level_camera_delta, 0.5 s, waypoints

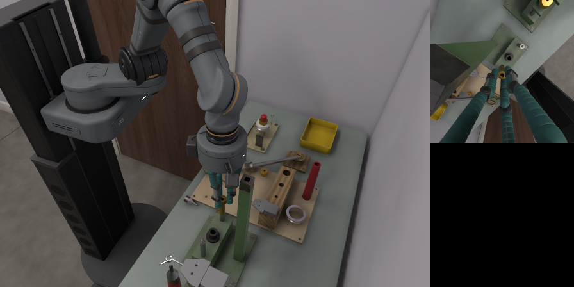R 18 610 461, 2 100 -2, -59 -1 -81, 19. Base. Camera 805, 0 68 73, 100 0 0

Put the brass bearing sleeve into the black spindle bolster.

R478553487500509501491 B500500500
